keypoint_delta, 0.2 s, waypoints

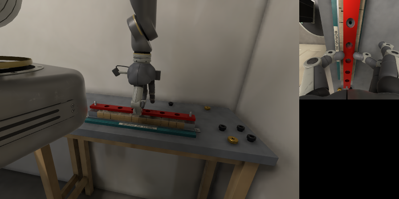R -23 210 471, 1 100 2, 16 -3 99, 23, tips 0 -25 159, 30 95 176, 0 21 161, -30 107 171. Base. Camera 268, 2 33 94, 100 -5 0

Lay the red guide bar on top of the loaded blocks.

R500501500502499515498499485t500510495i500500500m500484492r500500500 B500500500
